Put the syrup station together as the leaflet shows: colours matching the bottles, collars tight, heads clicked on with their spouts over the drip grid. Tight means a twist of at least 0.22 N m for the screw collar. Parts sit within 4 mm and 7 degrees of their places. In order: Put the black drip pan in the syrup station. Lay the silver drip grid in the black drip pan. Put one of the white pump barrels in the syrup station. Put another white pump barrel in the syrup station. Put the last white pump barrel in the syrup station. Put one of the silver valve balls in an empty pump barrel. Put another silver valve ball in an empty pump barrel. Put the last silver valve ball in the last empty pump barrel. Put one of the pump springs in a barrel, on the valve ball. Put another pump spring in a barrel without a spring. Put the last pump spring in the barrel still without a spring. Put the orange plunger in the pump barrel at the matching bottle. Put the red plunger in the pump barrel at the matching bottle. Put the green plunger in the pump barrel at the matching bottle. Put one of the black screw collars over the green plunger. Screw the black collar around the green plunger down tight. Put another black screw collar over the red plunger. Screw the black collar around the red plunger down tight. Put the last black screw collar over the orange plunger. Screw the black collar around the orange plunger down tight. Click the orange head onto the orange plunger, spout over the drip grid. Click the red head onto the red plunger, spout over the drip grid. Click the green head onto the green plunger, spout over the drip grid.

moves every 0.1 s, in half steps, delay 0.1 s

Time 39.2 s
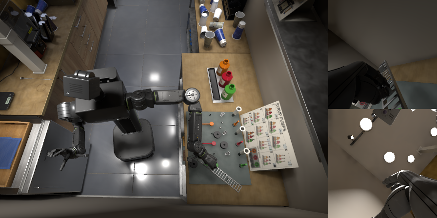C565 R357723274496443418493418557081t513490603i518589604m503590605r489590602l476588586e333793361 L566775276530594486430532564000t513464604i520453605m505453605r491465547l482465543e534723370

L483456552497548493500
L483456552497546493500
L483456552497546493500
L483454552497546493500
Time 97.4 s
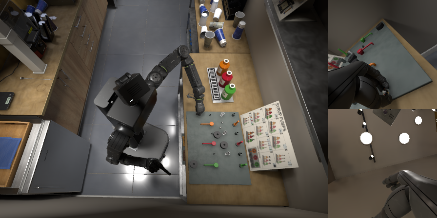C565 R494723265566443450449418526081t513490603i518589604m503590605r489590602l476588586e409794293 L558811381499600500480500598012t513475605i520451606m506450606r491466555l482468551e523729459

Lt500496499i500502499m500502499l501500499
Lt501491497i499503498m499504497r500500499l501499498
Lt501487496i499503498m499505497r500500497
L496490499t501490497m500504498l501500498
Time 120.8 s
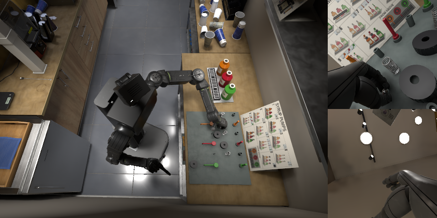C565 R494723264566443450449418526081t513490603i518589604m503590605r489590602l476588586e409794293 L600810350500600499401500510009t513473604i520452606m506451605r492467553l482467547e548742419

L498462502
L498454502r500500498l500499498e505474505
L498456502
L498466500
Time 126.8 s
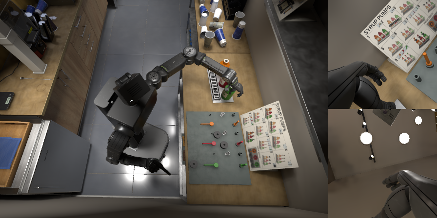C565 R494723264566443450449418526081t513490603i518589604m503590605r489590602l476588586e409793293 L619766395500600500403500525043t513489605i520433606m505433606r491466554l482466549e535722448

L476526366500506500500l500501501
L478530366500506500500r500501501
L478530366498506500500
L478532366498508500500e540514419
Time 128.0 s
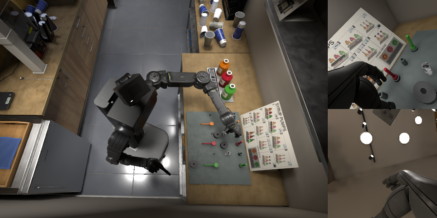C565 R494723264566443450449418526081t513490603i518589604m503590605r489590602l476588586e409794293 L609784326499600500407499537043t513489605i520433606m506433606r491467556l482467550e553730404

L480542377500506500500
L480538391500506500500
L486530415
L491518447498502498500
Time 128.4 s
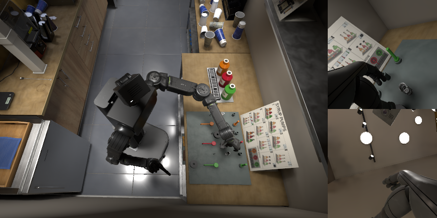C565 R494723264566443450449418526081t513490603i518589604m503590605r489590602l476588586e409794293 L606791303498600501409498540043t513489605i520433606m506433606r491467556l482467550e551735380

L495510476
hold
hold
hold
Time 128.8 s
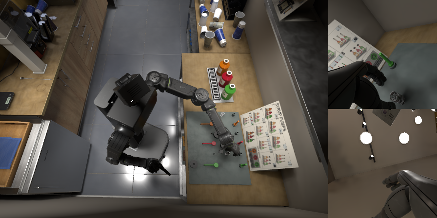C565 R494723264566443450449418526081t513490603i518589604m503590605r489590602l476588586e408794293 L606793300499600500409499540043t513489605i520433606m506433606r491467556l482467550e550736376

hold
hold
hold
L499498504
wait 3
L500516502t500497500i499504500m500504500
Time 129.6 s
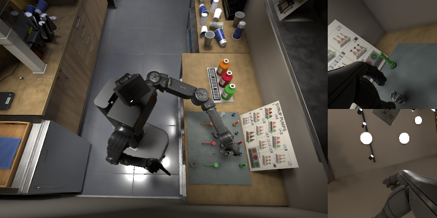C565 R494723264566443450449418526081t513490603i518589604m503590605r489590602l476588586e409794293 L606793300499600500409499541043t513489605i520433606m506433606r491467556l482467550e550736376

L499534504500500498500t500495500i499506500m500506500
L497548503t500495500i500506500m500506500
L498546502t500495500i500507500m500506500
L498534502t500496500i500507500m500506500
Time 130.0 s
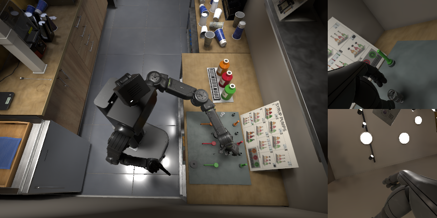C565 R494723264566443450449418526081t513490603i518589604m503590605r489590602l476588586e409794293 L606797300500600500409500540034t513485605i520439606m506438606r491467556l482467550e549739375

L498520502t500496500i500507500m500506500
L498510502t500495500i500507500m500506500
L498502502t500495500i500507500m500506500
Lt500495500i500507500m500506500
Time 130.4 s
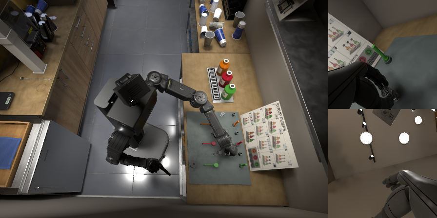C565 R494723264566443450449418526081t513490603i518589604m503590605r489590602l476588586e409794293 L606802300500600500409500541021t513480605i520447606m506445606r491467556l482467550e548741374

Lt500499499i500506499m500507499
Lt500495498i499504498m500503498
Lt501489497i499504497m499503497r500500498l501500498
Lt501484496i499504498m499504497
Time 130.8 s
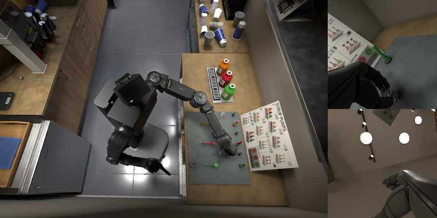C565 R494723264566443450449418526081t513490603i518589604m503590605r489590602l476588586e409794293 L606802300500600500409500541016t513480605i520452606m506450606r491467556l482467550e548741374

Li499505498r500500497
L498490502t501488497m500506498l501500498
L500482502i499506498r500500498
L500468502t500489497m500507497r500500498l501500498
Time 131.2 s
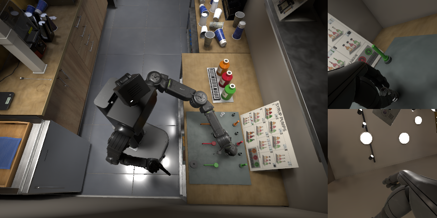C565 R494723264566443450449418526081t513490603i518589604m503590605r489590602l476588586e409794293 L606802300500600500409500541014t513476604i520451605m505448605r492467553l482467548e548741374

L498456502
L498454502r500500498l500500498e509470506
L498460502e507472504
L500472502r500500498l500500498e504482501
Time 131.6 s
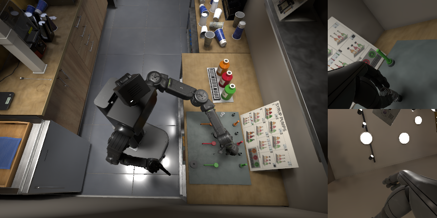C565 R494723264566443450449418526081t513490603i518589604m503590605r489590602l476588586e409794293 L606796300500600500409500540013t513476604i521452605m505448605r492467551l483467546e549738376

hold
hold
hold
Lr500499499l500499499
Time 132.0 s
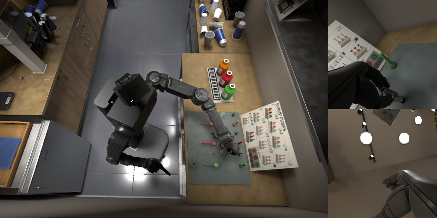C565 R494723264566443450449418526081t513490603i518589604m503590605r489590602l476588586e408793293 L606793300500600500409500541013t513476604i521452605m505448605r492467549l482467544e550736376

L497498505
L500490520
L503478542498500498500
L507462573497500495500r500499499l500499500
L509452600495500493500
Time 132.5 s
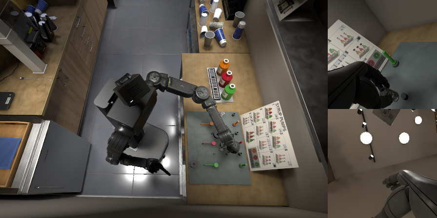C565 R494723264566443450449418526081t513490603i518589604m503590605r489590602l476588586e408793293 L607791304501600500409501540013t513476604i521452605m505448605r492466548l482466543e551735380

L511444621495502493500
L511442629497502493500e507468630
L513442630497500493500r499499500
L513446630497500493500
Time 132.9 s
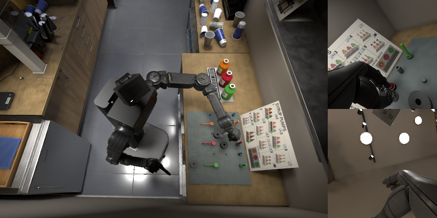C565 R494723264566443450449418526081t513490603i518589604m503590605r489590602l476588586e408793293 L609782324506600498409507541013t513476604i521452605m505448605r492465547l482465543e553731401

L513446630497500493500
L512448632497500493500
L512450634498500491500e462478610
L514452634496500491500e454478607
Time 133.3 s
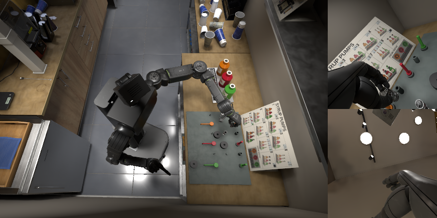C565 R494723264566443450449418526081t513490603i518589604m503590605r489590602l476588586e409794293 L611773346511599496409511541013t513476604i521452605m505448605r491465547l482465543e550727422

L512452634496500491500e450480600
L512452632495500493500e445480594
L512452632497500493500
L512452632497500493500
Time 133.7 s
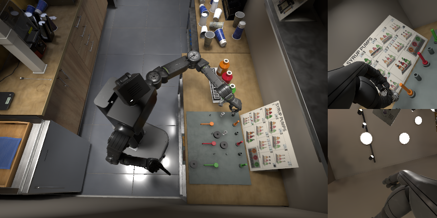C565 R494723265566443450449418526081t513490603i518589604m503590605r489590602l476588586e408793293 L614765369516598493410517540013t513476604i521452605m505448605r491465547l482465543e541724440

L512454632497500493500
L512458632498500491500
L512468634498500491500
L514480636496500491500
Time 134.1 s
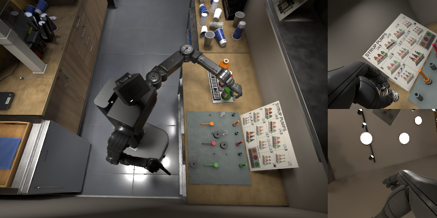C565 R494723265566443450449418526081t513490603i518589604m503590605r489590602l476588586e409794293 L616758392520598491411522540013t513476604i521452605m505448605r491465547l482465543e531722453

L514494636496500491500
L513508628498498491500
L508514604499498494500
L506514575499498494500
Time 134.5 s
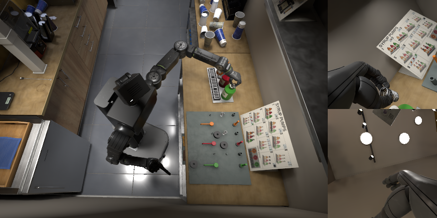C565 R494723265566443450449418526081t513490603i518589604m503590605r489590602l476588586e409794293 L619757415525596489412528539013t513476604i521452605m505448605r491465547l482465543e521722461

L501510541
L498504518
hold
hold
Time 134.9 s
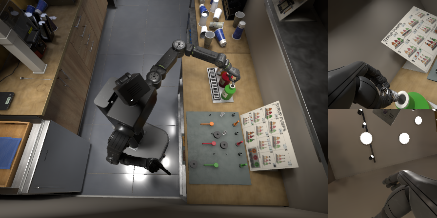C565 R494723265566443450449418526081t513490603i518589604m503590605r489590602l476588586e409794293 L620759422527596488413530539013t513476604i521452605m505448605r491465547l482465543e518722463

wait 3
L497498495
L495498495
hold
hold
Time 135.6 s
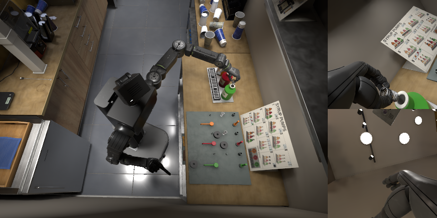C565 R494723265566443450449418526081t513490603i518589604m503590605r489590602l476588586e409794293 L620759422527596489413530539013t513476604i521452605m505448605r491465547l482465543e518722463

hold
L498506498500502502500
L500514498
L500518498
L498516500500500502500
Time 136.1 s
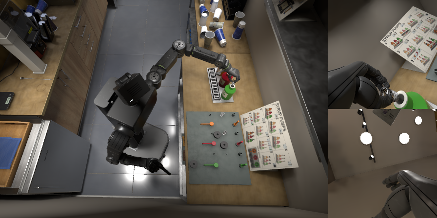C565 R494723265566443450449418526081t513490603i518589604m503590605r489590602l476588586e409794293 L620760422526596488413529539013t513476604i521452605m505448605r491465547l482465543e518722462

L498512498501500504500
L498508498502500509500
L505508495508500518500
L511508494513500527500
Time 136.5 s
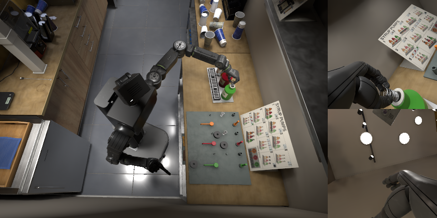C565 R494723265566443450449418526081t513490603i518589604m503590605r489590602l476588586e409794293 L620763421524596488412527540013t513476604i521452605m505448605r491465547l482465543e519722462

L516512491516500532500
L514514491516500532500
L508518493513500525500e542494466
L503520495509500516500
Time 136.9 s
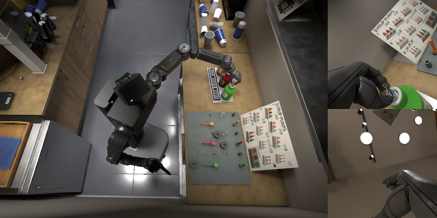C565 R494723265566443450449418526081t513490603i518589604m503590605r489590602l476588586e409794293 L622766421507600496409508541013t513476604i521452605m505448605r491465547l482465543e527723456

L498520498
L498518500
hold
hold
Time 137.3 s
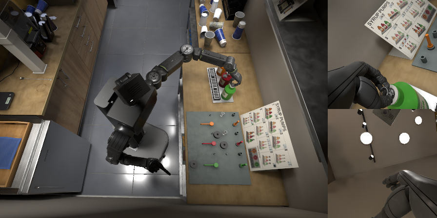C565 R494723265566443450449418526081t513490603i518589604m503590605r489590602l476588586e409793293 L622770420499600499409500541013t513476604i521452605m505448605r491465547l482465543e531722453

hold
Lt501488497i498505498r500499499
hold
Lt501491498i498504499m500505498
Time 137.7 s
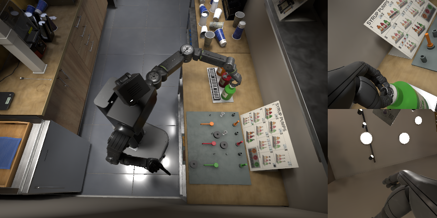C565 R494723264566443450449418526081t513490603i518589604m503590605r489590602l476588586e409793293 L622770420499600499409500541013t513476604i520452605m505448605r491464547l482465543e531722453

Lt500497499i500502499m500502499r500501500
L498496500t500501500i501500500m500499500
Lt499502500i501499500m500499500
Lt499502500i500498500m500498500
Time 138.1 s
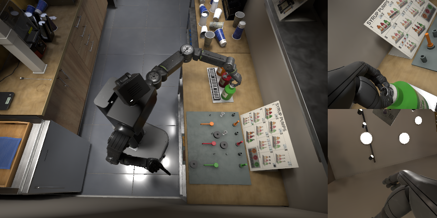C565 R494723265566443450449418526081t513490603i518589604m503590605r489590602l476588586e409793293 L622770420499600499409500541016t514478604i521451605m505447605r491465547l482465543e531722453

Lt500502500i500498500m500498500
Lt500505500i500493500m500494500r500500501l500500501
Lt500510500i500484499m500489500r500500503l500501503
L497494497i499485500m500489500r500501503
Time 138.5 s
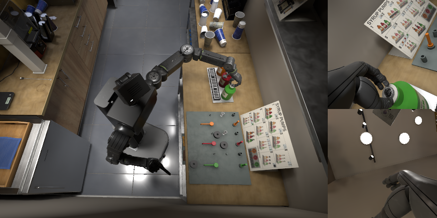C565 R494723265566443450449418526081t513490603i518589604m503590605r489590602l476588586e409793293 L623770420499600499409500541024t513481604i521446605m505443605r491465548l482465544e531722453

L494482490t500505500i499491500r500501506l501501504
L493468476r500501504l501501503
L484470441r500500504l501501503
L478484405
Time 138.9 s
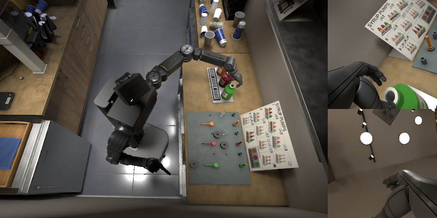C565 R494723265566443450449418526081t513490603i518589604m503590605r489590602l476588586e409793293 L622767418500600499409500541042t513488604i520434605m505434605r491466553l482467548e531722453

L473502378
L471518369r500500501l500500501
L469532369
L469540370e536506459
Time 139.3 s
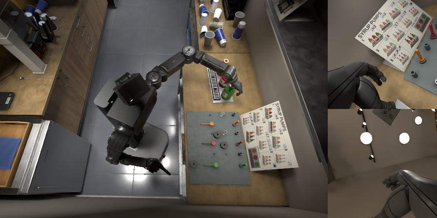C565 R494723264566443450449418526081t513490603i518589604m503590605r489590602l476588586e409793293 L618768398500600500409500541042t513488604i520434605m505433605r491466555l482468550e534722450

L471544371e540504449
L471542371
L471544371
L470546373
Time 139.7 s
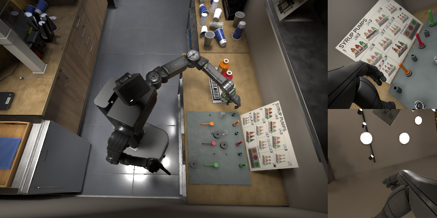C565 R494723265566443450449418526081t513490603i518589604m503590605r489590602l476588586e409794293 L614775376500600500409500541042t513488604i520434605m505433605r492466555l482467550e540723442

L470550373
L472552375
L471554379
L473554388e526526416
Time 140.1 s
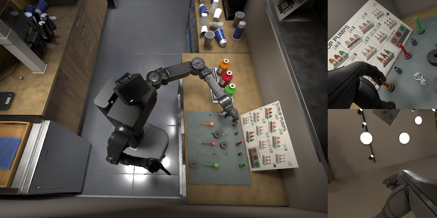C565 R494723265566443450449418526081t513490603i518589604m503590605r489590602l476588586e409794293 L610784354500600500409499541042t513488604i520434605m505433605r492466555l482467550e547727429

L477546409e520520427
L484534433
L490518463498500500500
hold
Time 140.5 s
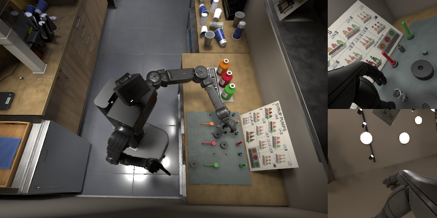C565 R494723264566443450449418526081t513490603i518589604m503590605r489590602l476588586e408793293 L606792339500600500409499541042t513488604i520434605m505433605r492466555l482467550e551731416

L497500497
hold
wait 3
L500498502
L499498504
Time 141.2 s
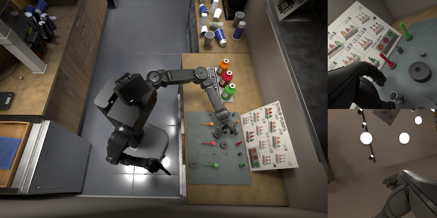C565 R494723264566443450449418526081t513490603i518589604m503590605r489590602l476588586e408793293 L606793338500600499409500541042t513488604i520434605m505433605r492466555l482467550e551732414

hold
hold
hold
L500518500t500497500i500503500m500503500
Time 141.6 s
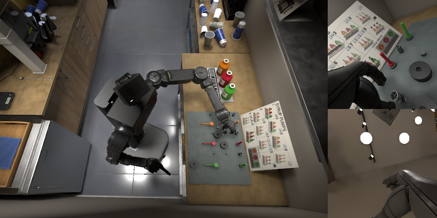C565 R494723264566443450449418526081t513490603i518589604m503590605r489590602l476588586e408793293 L606793338500600499409500541042t513488604i520434605m505433605r492466555l482467550e551732415

L500536500502500500500t500495500i500505500m500505500
L500548500i500505500m500505500
L500546500t499496500i500505500m500506500
L500534500500500498500t499496500i500505500m500505500
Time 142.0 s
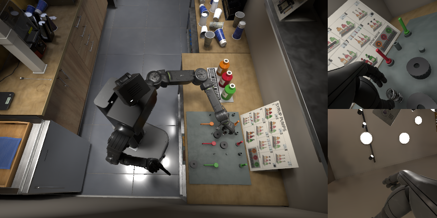C565 R494723264566443450449418526081t513490603i518589604m503590605r489590602l476588586e408793293 L607799338499600500409499541033t513484604i520438605m505438605r492466555l482467550e551734413

L498522500t500496500i500505500m500506500
Lt500496500i500505500m500506500
Lt500496500i500505500m500506500
Lt500496500i500505500m500506500
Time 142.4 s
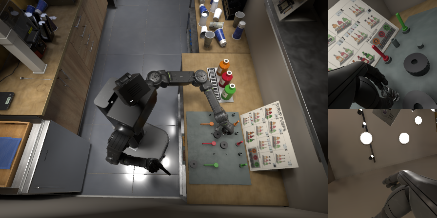C565 R494723264566443450449418526081t513490603i518589604m503590605r489590602l476588586e408793293 L607802338500600500409500541022t513479604i520444605m505446606r492466555l482467550e551737412

Lt500496500i500505500m500506500
Lt500501500i500505500m500502500
Lt500498500i500501500m500502499
Lt501493498i499502499m500503498r500500499l500500499
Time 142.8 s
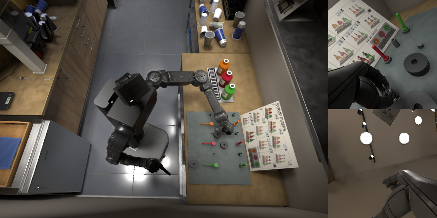C565 R494723264566443450449418526081t513490603i518589604m503590605r489590602l476588586e408793293 L607802338500600500409500541017t513479605i521449606m505450606r492466555l482467550e551737412

L498498502t501487497i499503499m500505498r500500497l501500498
L498492502t501486496i499505498m499506497
L498482502l501500498
L498468500i499507498m499507497r500500498l501500498
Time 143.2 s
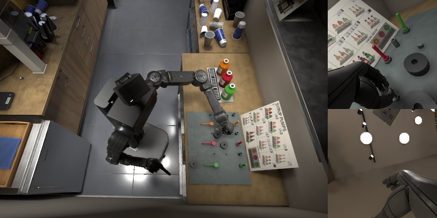C565 R494723264566443450449418526081t513490603i518589604m503590605r489590602l476588586e408793293 L607802338500600500409500541014t513476604i520449605m505450605r492466553l483467548e551737412

L498456500r500500498
L498454500r500500498l500500498
L498458500t500492498i499505498m500505498r500500498l500500498
L498474502r500500498
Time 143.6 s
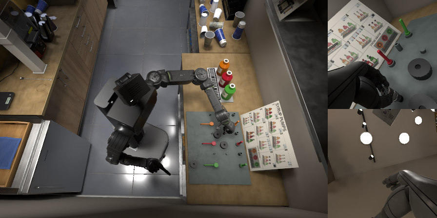C565 R494723264566443450449418526081t513490603i518589604m503590605r489590602l476588586e408793293 L607795338500600500409500541014t513476604i521449606m505450605r492466551l483467546e551734413

L498484500r500500498l500499498
Lr500499498
hold
hold
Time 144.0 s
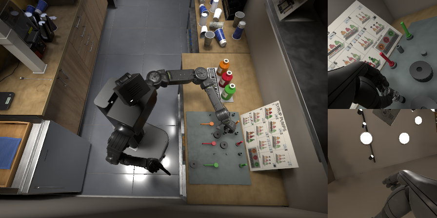C565 R494723264566443450449418526081t513490603i518589604m503590605r489590602l476588586e408793293 L607793338500600500409500541014t512477604i520449605m505450605r492466548l482466544e551733414

L498490518500498498500e499488512
L500480539498498498500
L503462570497496495500
L502450593497496493500
L498442612498494491500
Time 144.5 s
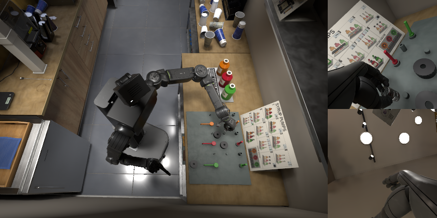C565 R494723264566443450449418526081t513490603i518589604m503590605r489590602l476588586e408793293 L607790343501600500408501540014t512477604i520449605m505450605r492465548l482466544e550731419

L495442620498494491500t501489497i498505498r500499499l500499499
L488442622498494491500t501488497i498506498m500506498
L482446623497494493500t501487497
L473448623497492493500r499499499l500499500
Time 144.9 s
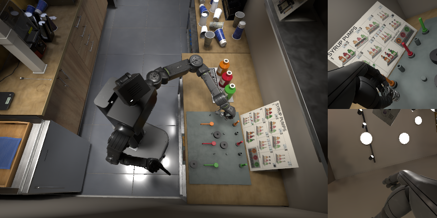C565 R494723265566443450449418526081t513490603i518589604m503590605r489590602l476588586e408793293 L607781363507600498407507537014t513477604i520449605m505450605r492465547l482466543e543727437

L469450624497494493500
L473452625498494491500i499507498
L481452625498494491500
L493452625498492491500
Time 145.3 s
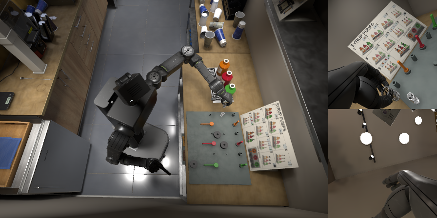C565 R494723265566443450449418526081t513490603i518589604m503590605r489590602l476588586e409793293 L603772384512599496406512533014t513476604i520449605m505450606r491464547l482465543e529724454

L506452624498492491500
L520452623498492491500t500490497i499506498
L533452620498494491500t500491498i499505499m500505498
L544454618498494491500t500490498
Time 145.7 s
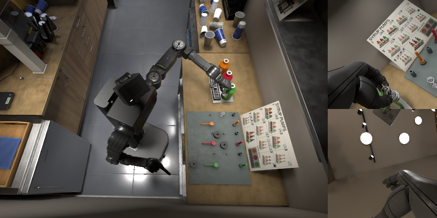C565 R494723265566443450449418526081t513490603i518589604m503590605r489590602l476588586e409793293 L603764406517598495406518528014t512476604i520449605m505450606r491464547l482465543e516721464

L550458617498494491500t500489497i499506498m500506498
L548468619498492491500t501487496m500506497
L543480622498492489500
L535496622500492490500i499506498
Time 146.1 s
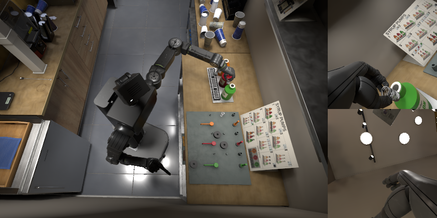C565 R494723265566443450449418526081t513490603i518589604m503590605r489590602l476588586e409793293 L612757426522597494406522525014t512477605i520449605m505450606r491464547l482465543e512720466

L528508617500492490500
L518514596500494492500
L510516570499496494500
L504510540
